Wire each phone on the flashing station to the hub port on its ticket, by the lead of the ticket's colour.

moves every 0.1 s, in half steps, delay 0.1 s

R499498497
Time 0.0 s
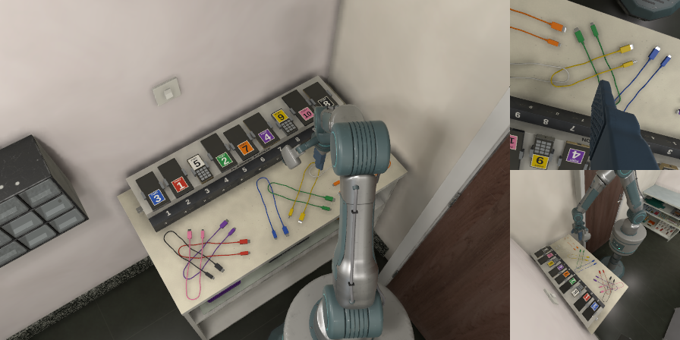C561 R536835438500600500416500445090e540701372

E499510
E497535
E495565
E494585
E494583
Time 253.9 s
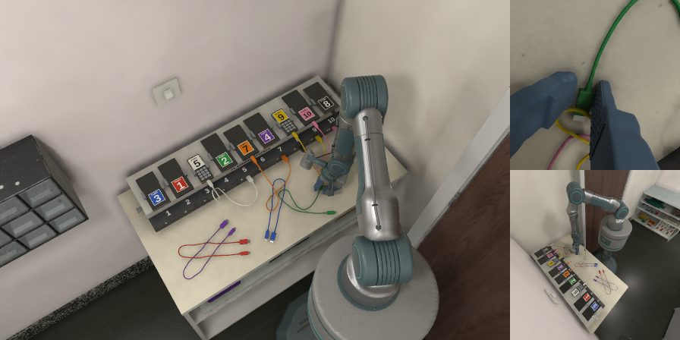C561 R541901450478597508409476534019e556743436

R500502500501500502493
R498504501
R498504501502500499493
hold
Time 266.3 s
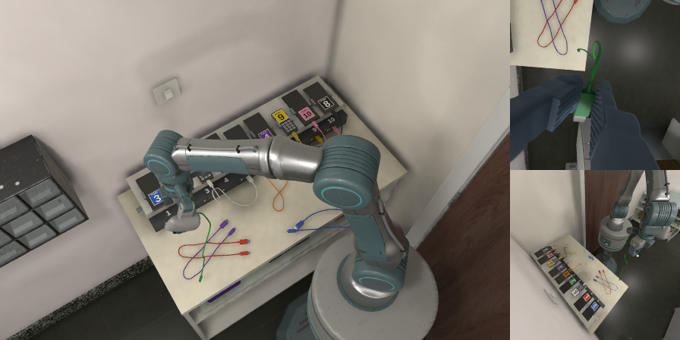C561 R443776366507599484541483410014e529687352

R443506458499496502500
R450504462
R457504466499498502500
R463502473499498502500
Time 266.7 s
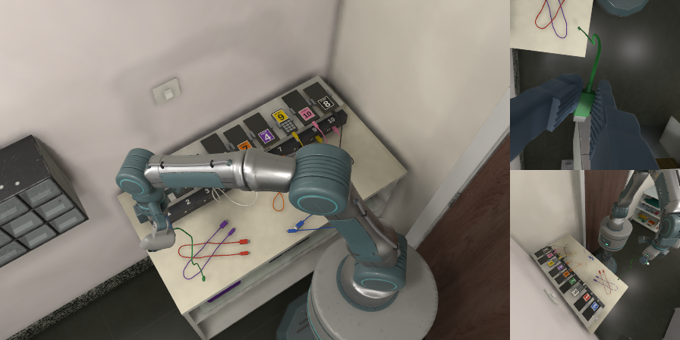C561 R431778356507599484543483411014e519691350

R470502478499498502500
R481500484
R488498487
hold
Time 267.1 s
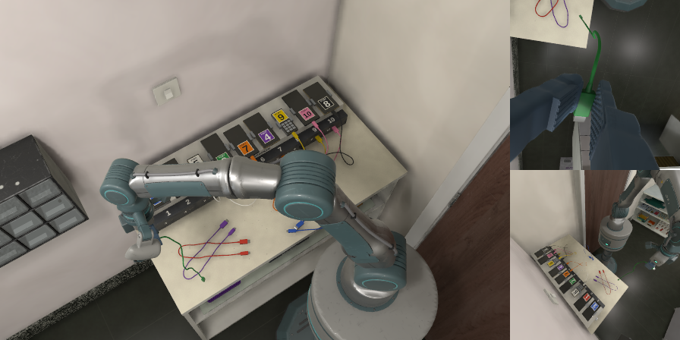C561 R424779352506599484544483412014e513694349

hold
hold
hold
hold
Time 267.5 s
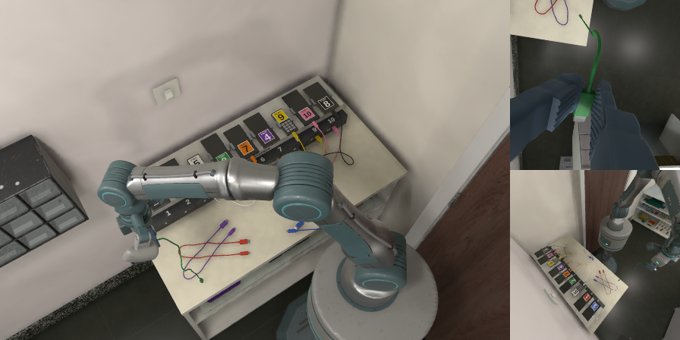C561 R423779351506598484544483412014e512695349

hold
R504496500
hold
hold
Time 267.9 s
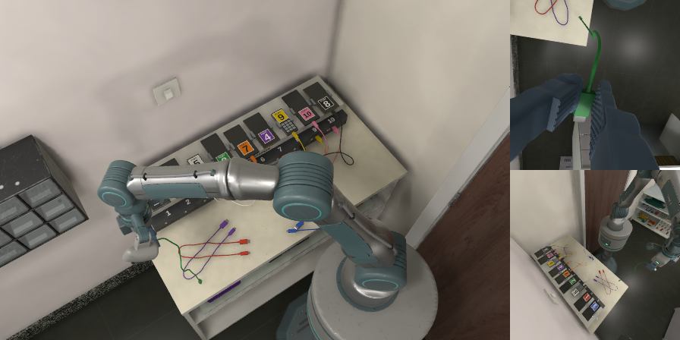C561 R423779351506598484544483412014e512695349

hold
hold
hold
hold
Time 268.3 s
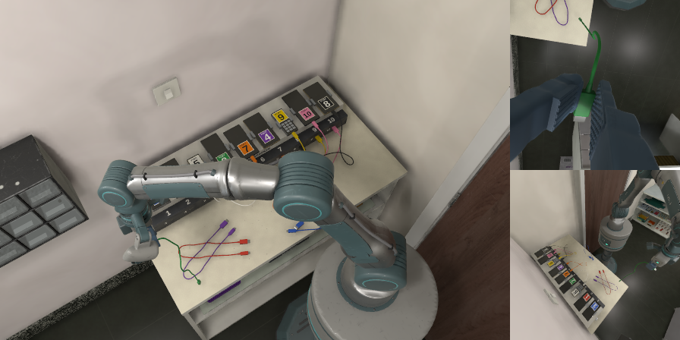C561 R423779351506598484544483412014e512694349

hold
hold
hold
hold
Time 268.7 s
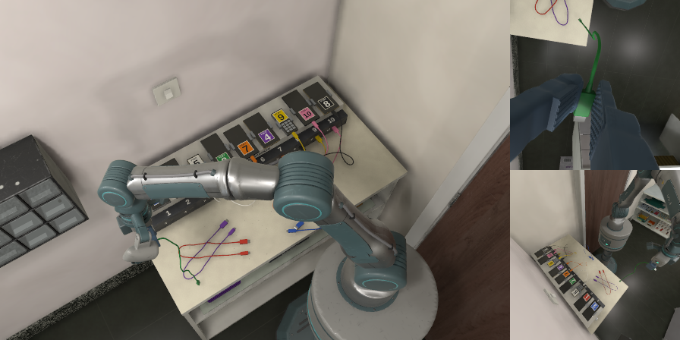C561 R423779351506598484544483412014e512695349

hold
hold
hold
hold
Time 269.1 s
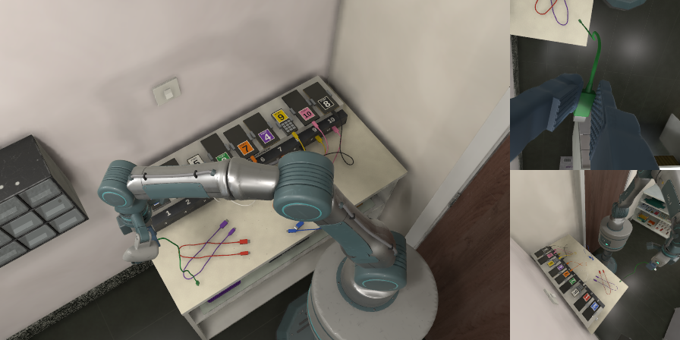C561 R423779351506598484544483412014e512695349

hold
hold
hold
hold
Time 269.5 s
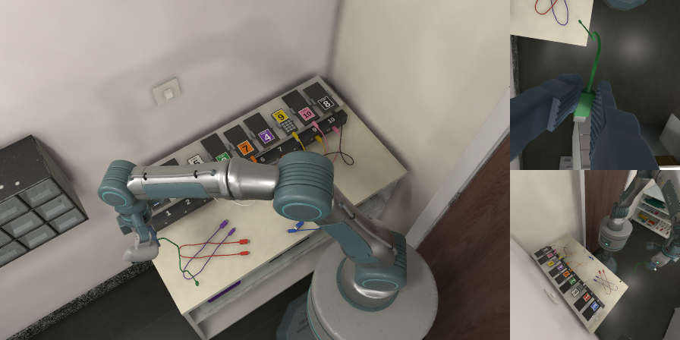C561 R423779351506598484544483412014e512695349

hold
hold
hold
R504498501500506500500
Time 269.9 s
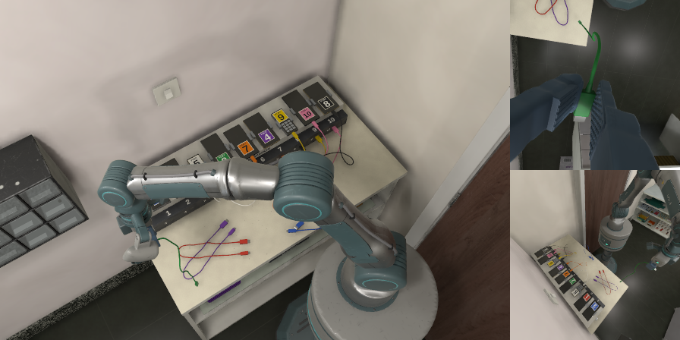C561 R423779351506598484544483412014e512695349

R503498503499514502500
R502498507499524502500
R501498509497530501500
R502500509498534501500
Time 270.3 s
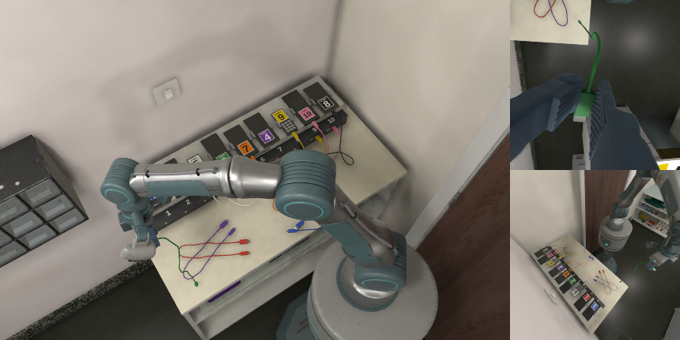C561 R423779352504598483533483407014e513694350

R500500510498536501500
R500500510498540502500
R499500514496548502500
R500500516496558502500
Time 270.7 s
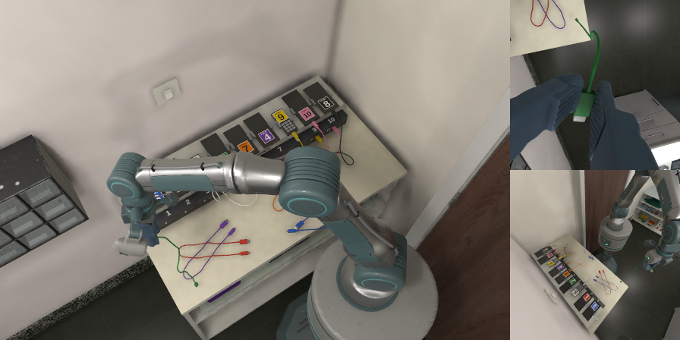C561 R422780354498598480507481402014e515693351

R499500518496564502500
R501502516496566501500
R503502516498566501500
R505504515498566501500
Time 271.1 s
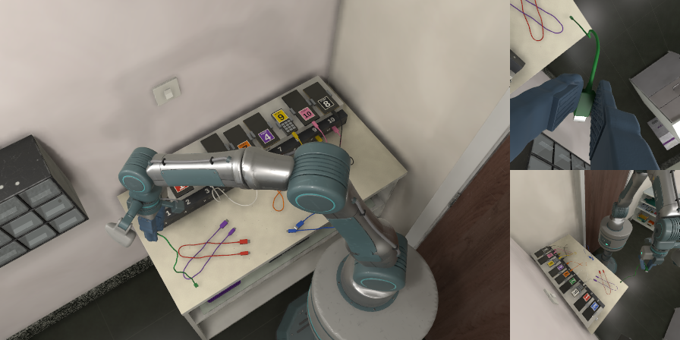C561 R421780358488597481463478410014e519691352

R509504514498566501500
R510504512498566501500
R512504511500566500500
R513504510500566500500
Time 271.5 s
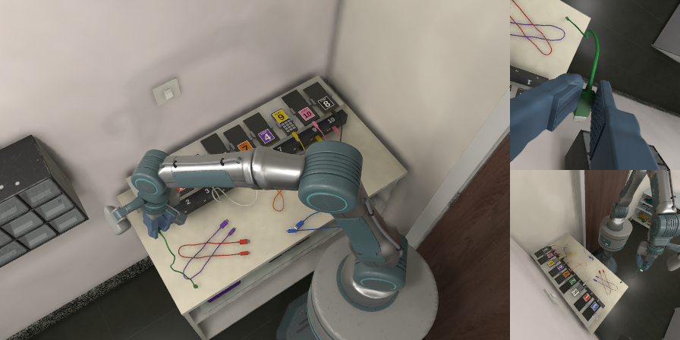C561 R422782361480597487426477437014e524689351

R516504509500566500500
R520506509502564501500
R522508509501562502500
R530516512502558502500
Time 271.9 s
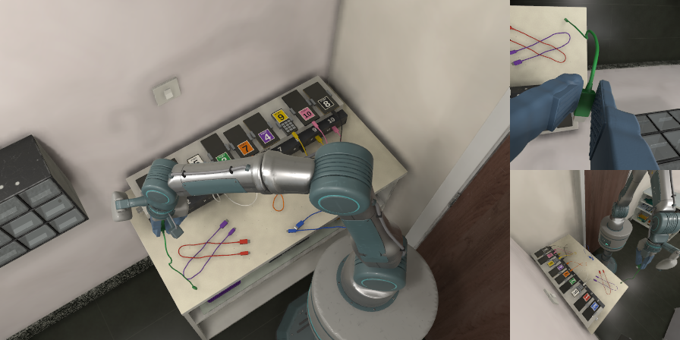C561 R425783363477597498405477477014e528687349

R537524514500554504500
R545532518500548504500
R549536520503542504500
R552540521502536502500
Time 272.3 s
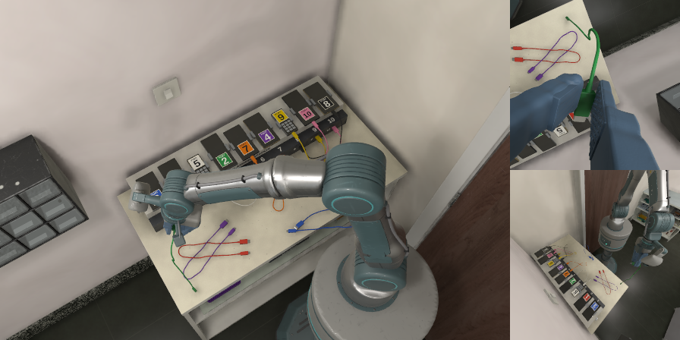C561 R432789366475597507404474513014e533685348

R555544521503532501500
R559550525501528504500
R562554527502524504500
R565558530502518504500
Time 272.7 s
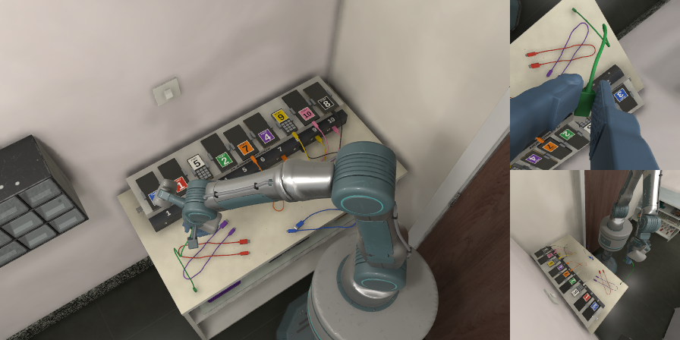C561 R443800371475596514410472533014e537684347

R565562530501512502500
R565566530
R563568531501502497500
R556574535498498494500
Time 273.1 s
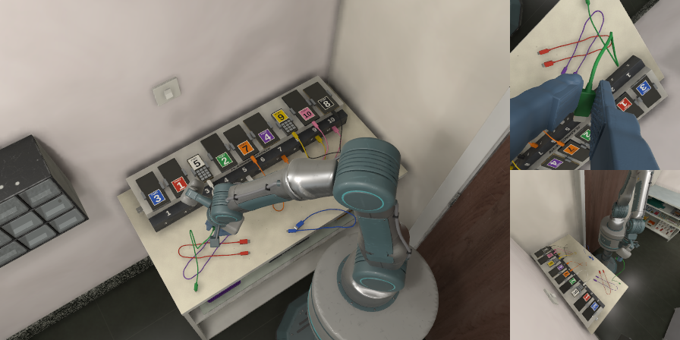C561 R456813378475595516413470540014e539684349

R545582537496494491500
R524590542497486488500
R500594542498476485500
R478590539496468484500
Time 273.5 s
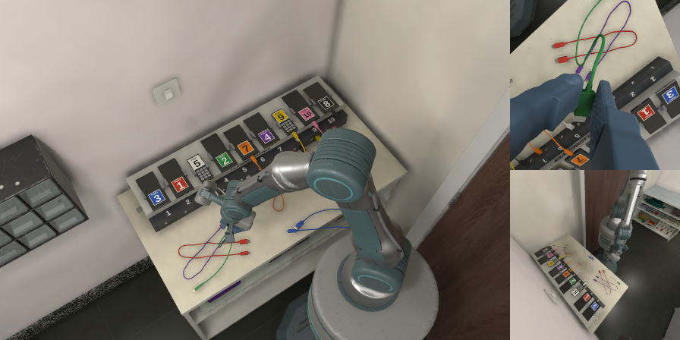C561 R463831386481597512409478534014e528688356

R467584537494464487500
R460580536493464492500
R460580534492462494500
R456580536493462497500
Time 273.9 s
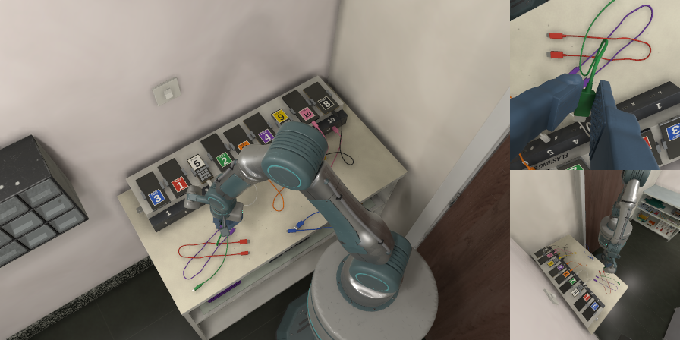C561 R456850394488599503401488511014e509700369

R456578536494462501500
R456578537494462504500
R456578536494460508500
R455578535495460510500
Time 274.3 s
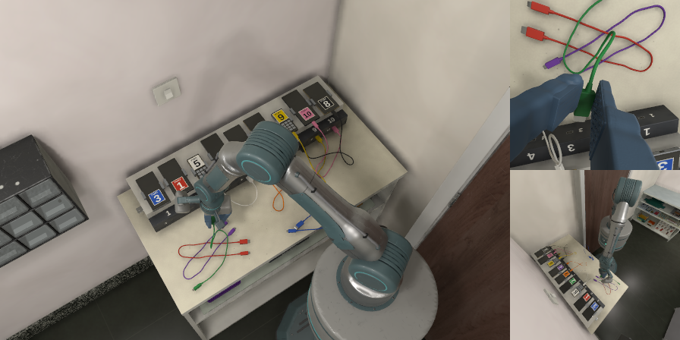C561 R446867401489599495402488484014e496716380

R454578536496462512500
R453580537497462516500
R454578539497462518500
R459570541501468517500
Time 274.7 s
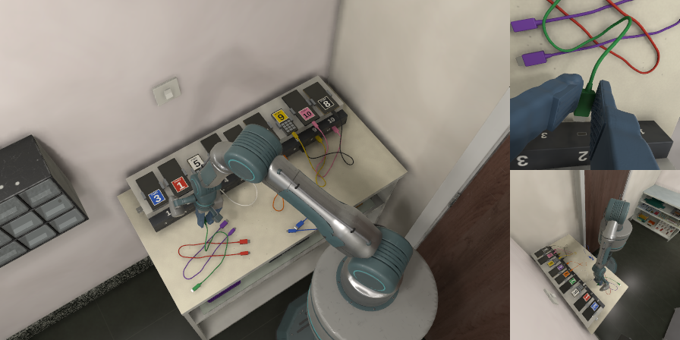C561 R436885409483598487411480458014e487734391

R464556541502476516500
R473532534503486512500
R481510529504496509500
R492498516
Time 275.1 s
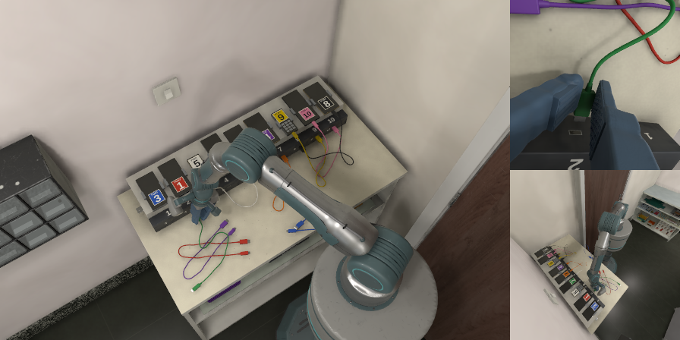C561 R429895417477596485421472446014e485749398

hold
hold
hold
hold
R499496502503500499500
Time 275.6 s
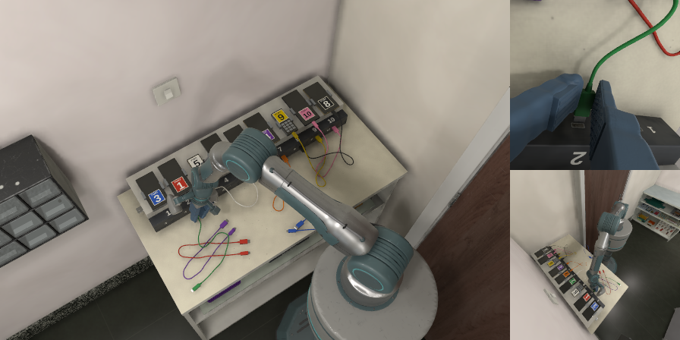C561 R429895418476596486421472446014e485750398

R496496504504500497500
R495496506502500501500
R497498505498500504500
R499496506497500505500
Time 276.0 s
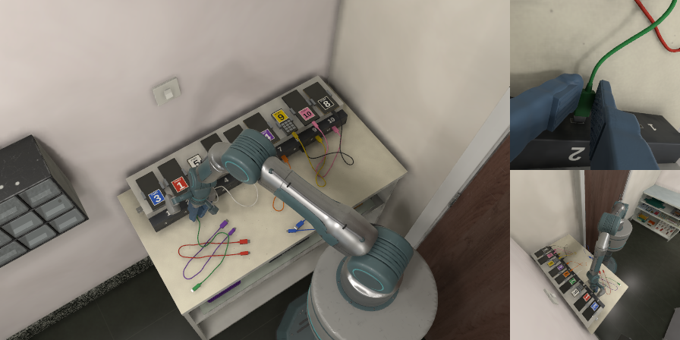C561 R427895419476596488421473445014e484750398

R498496508497500505500
R496496512
R494496513498502504500
R492496516498502504500
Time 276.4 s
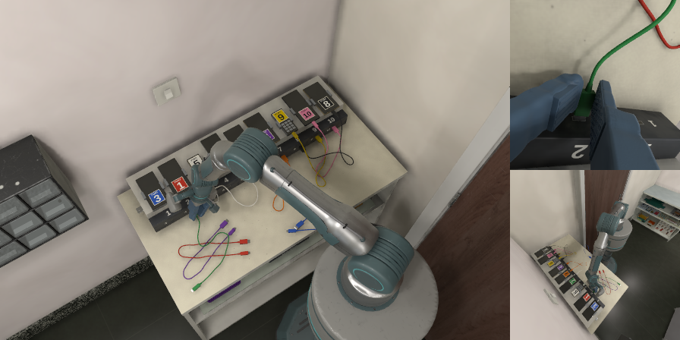C561 R427895420474595485421470446014e485751400

R489496519
R486498524504500502500
R484498528507500499500
R482498529508500497500
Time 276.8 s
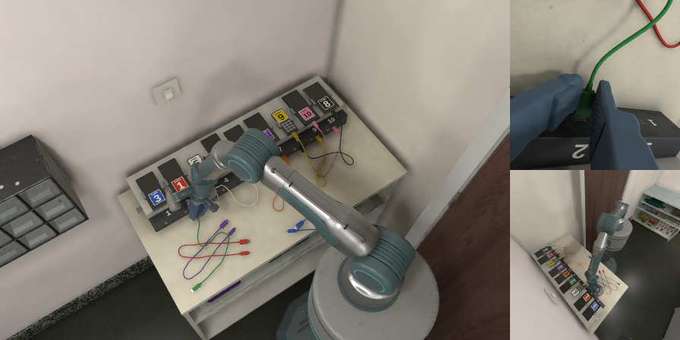C561 R427895420474595484421470447014e485752400

R486498520507500495500
R491498518
R493500519506498501500
R496498512
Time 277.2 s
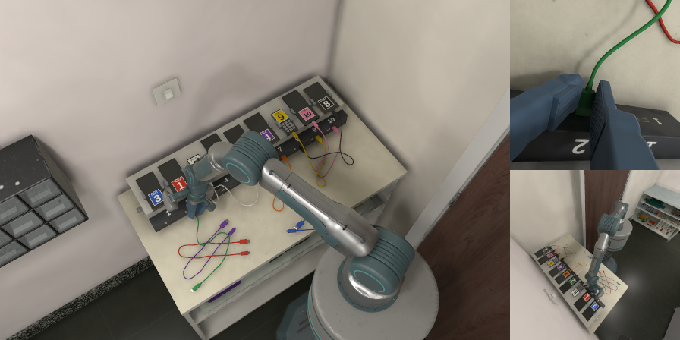C561 R426895421478597486420474446014e484753399

R501498503
R503498499
R504498497
hold
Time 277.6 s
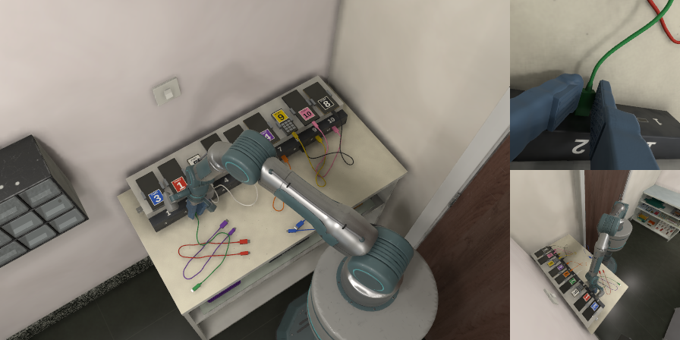C561 R426895421478597488420475446014e484752399

hold
R505496498502500501510
R504496497500500500507
hold
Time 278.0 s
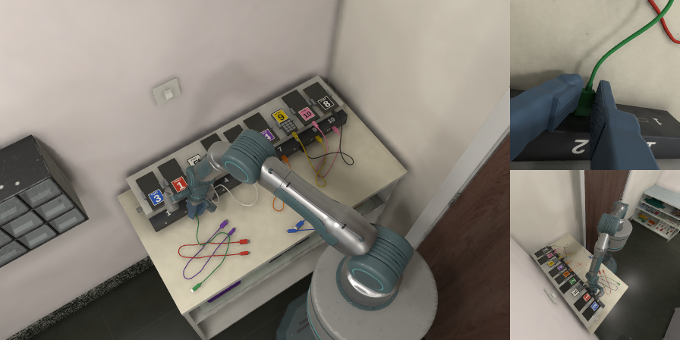C561 R426895421477597488420474446020e484752399

hold
hold
hold
R503490499502502501500
R504476500503508499500
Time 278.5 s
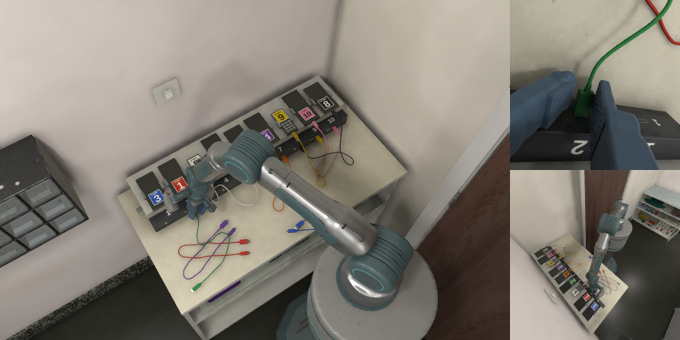C561 R426895421478597488420475446021e484752398

R507450504505516498500
R509426504507526499500
R511412505508534501500
R516410502508540501500
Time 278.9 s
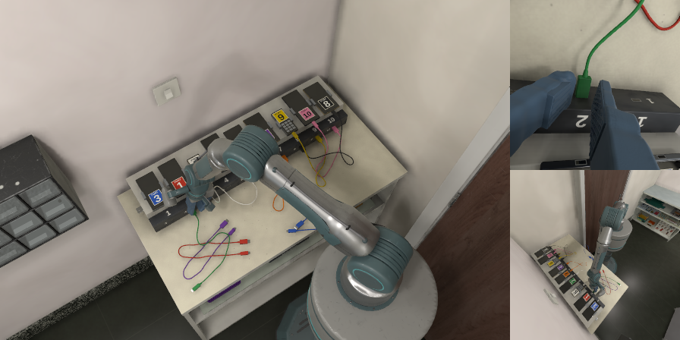C561 R427884421477597495413477456021e486743395

R526426498508542501500
R537448490506544501500
R549472484502546500500
R558486480498550500500
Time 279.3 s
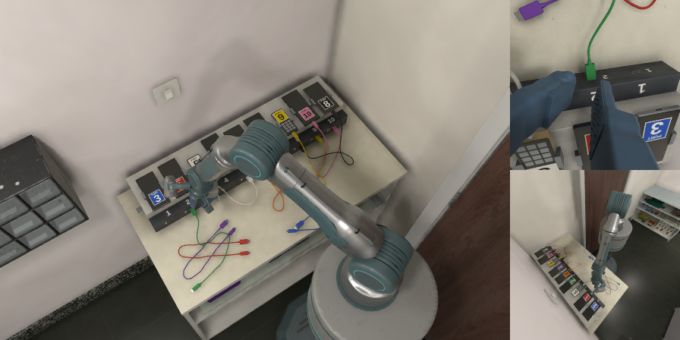C561 R433871420476597507404477484021e491728389

R568496475494554502500
R575500470492560505500
R576512470491562508500
R565536474490564508500
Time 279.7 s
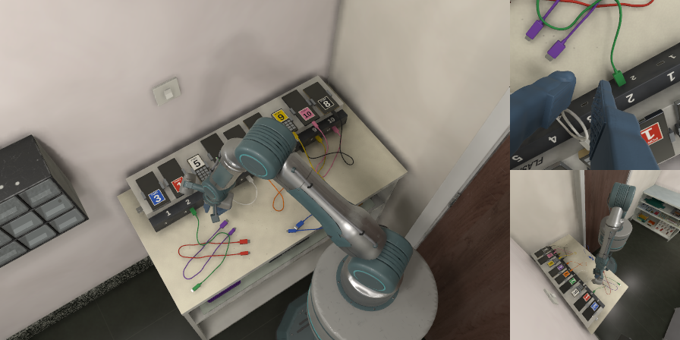C561 R446870415478597513406475523021e495721386

R547560483490556507500
R526576493490544504500
R512570499492530503500
R504550502495520504500
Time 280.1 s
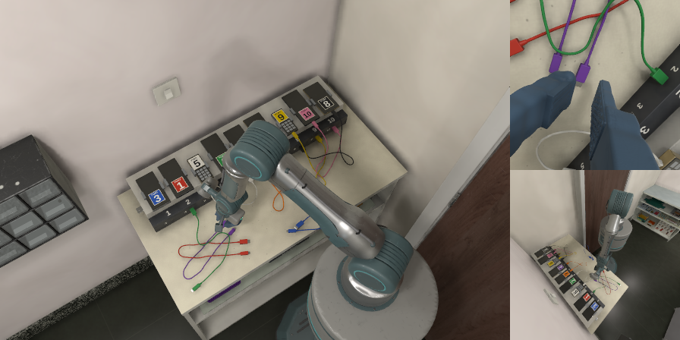C561 R454883412479597515422474557021e491727388

R504526499497512503500
hold
R501500499
hold
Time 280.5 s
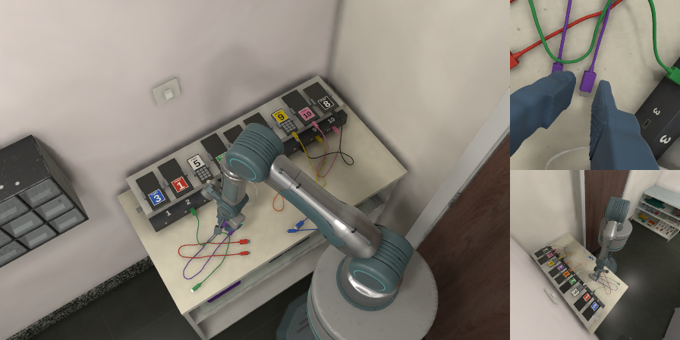C561 R454889412479597514426475563021e488733390

hold
R503496500
R503498500
R503506503501500499500
R500518506
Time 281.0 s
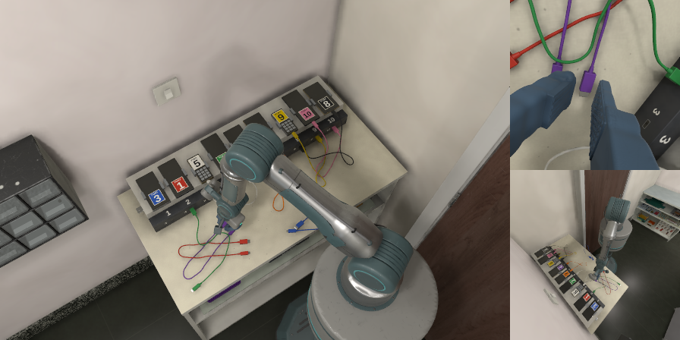C561 R454889412479597514426475563021e488733390

R497532511503502497500
R496542513503502497500
R495540511
R495534509501502499500
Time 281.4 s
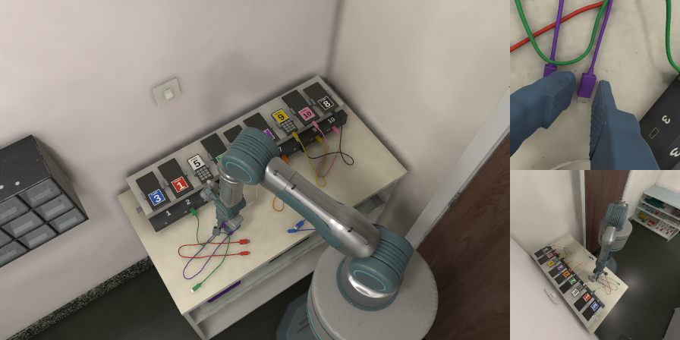C561 R453896415481597516426475563021e485739392

R499524504
R500516500
R500508494
R497502492
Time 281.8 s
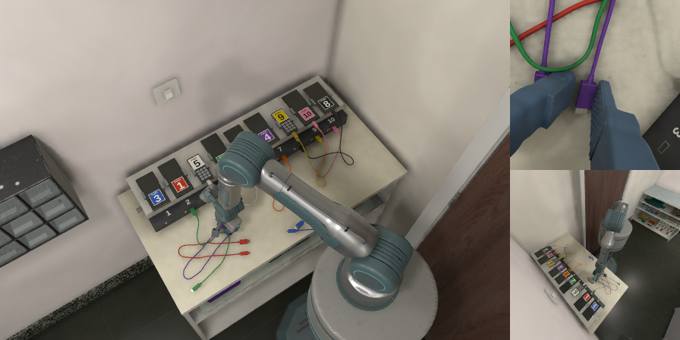C561 R452901415482597517427476564021e483745393

R497502492
R498504493500500503496
hold
R498504496500500500492
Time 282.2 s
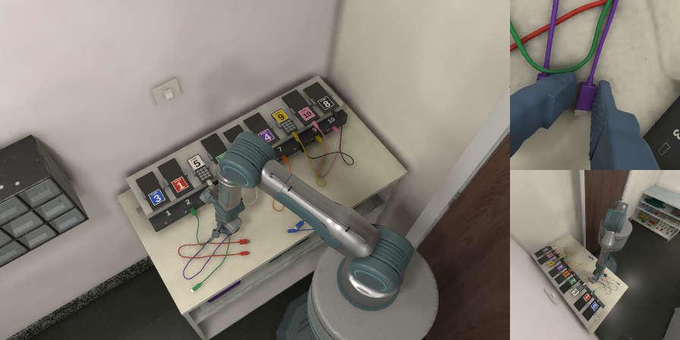C561 R452901415481597516427475563020e483745392

R497506497
R497506497500500500493
hold
hold
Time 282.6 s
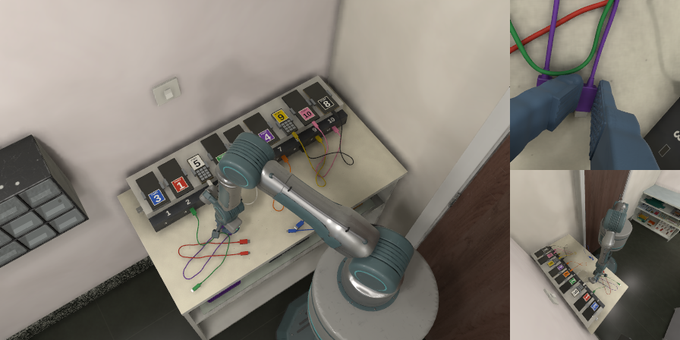C561 R452902414482597516426476563014e483745392

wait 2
R497502497
R497496497
R500486497
R501476499
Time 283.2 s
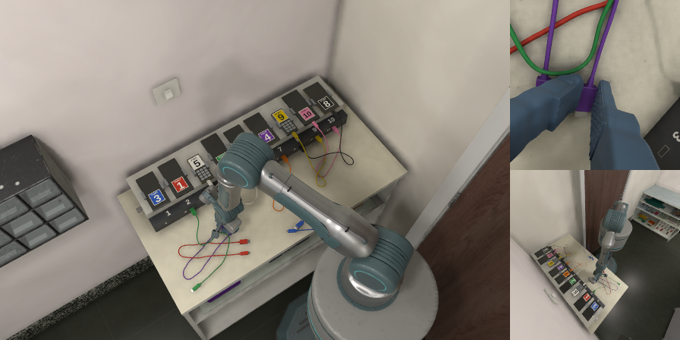C561 R452902414482597516426476563014e482745392

R504468498
R504470498
R503480500
hold
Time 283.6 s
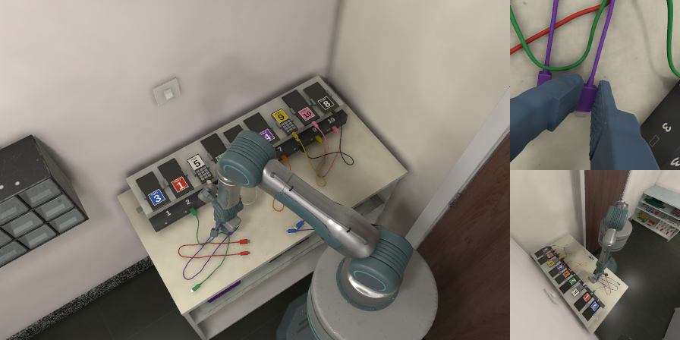C561 R451897414482597517426475563014e484741391

hold
hold
R504482498501494501500
R504464498503488500500
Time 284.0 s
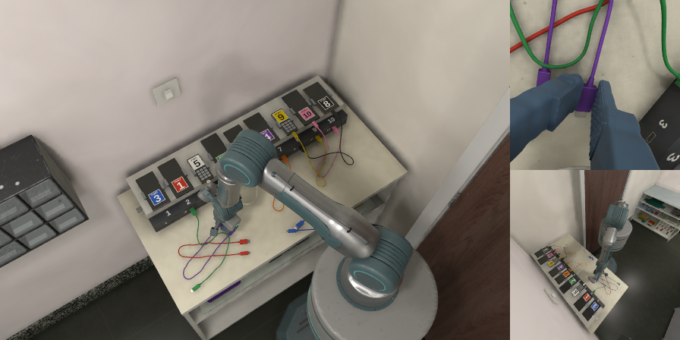C561 R451896414482597516426476563014e484740391

R504436498503478500500
R504418499503468497500
R508402506504458496500
R514402514506450495500
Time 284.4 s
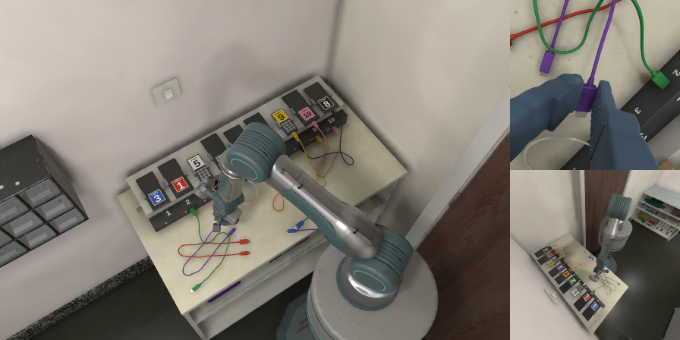C561 R451882414480597515416475548014e489730389

R527424533504446492500
R538454548502446492500
R542480558499450492500
R541496559498454494500
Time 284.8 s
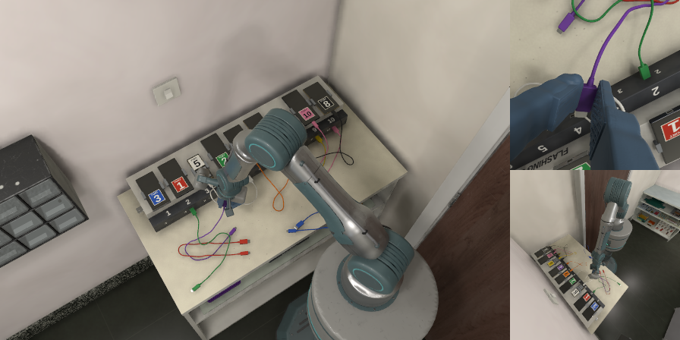C561 R457869422480597510403479513014e500718390

R537508552499456496500
R531520545498460498500
R523536537496460500500
R515550531494458502500
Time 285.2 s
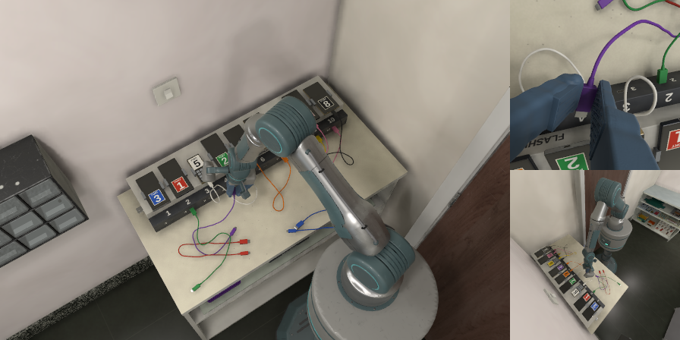C561 R463872432480598502403481483014e506721400

R508568521494458503500
R499580514495460505500
R495582511496464507500
R491572514497470509500
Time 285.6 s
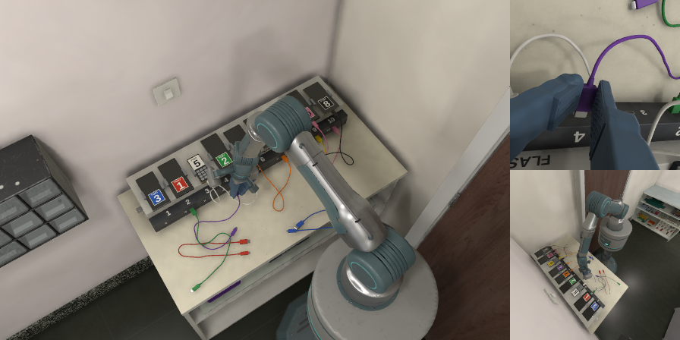C561 R464887437479597491413477457014e505734410

R489544517499480508500
R487516520502492505500
R491500514
hold
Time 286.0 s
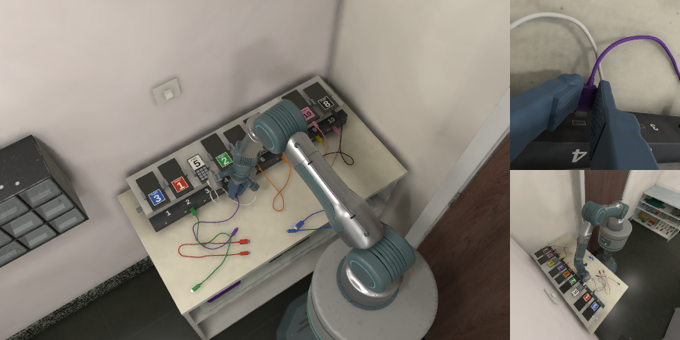C561 R461895440476596488419473447014e503746416

R502498501502500501500
hold
hold
hold
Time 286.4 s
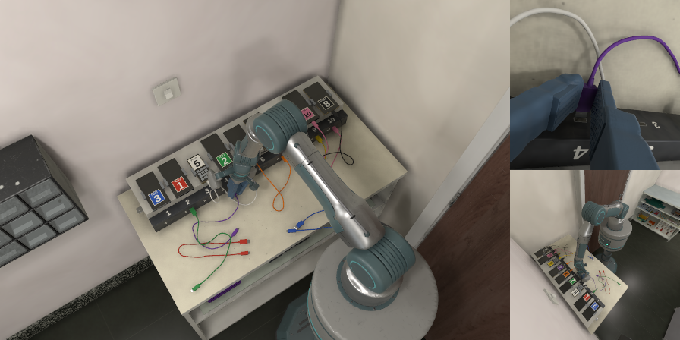C561 R461895441476596489419473447014e503746416

hold
R500498496
hold
hold
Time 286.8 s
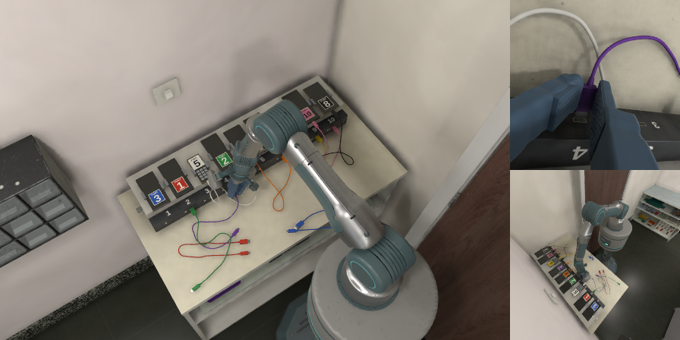C561 R461895441476596489419473447014e503746416

hold
hold
hold
R499496502499500502500
R497496505500500504500
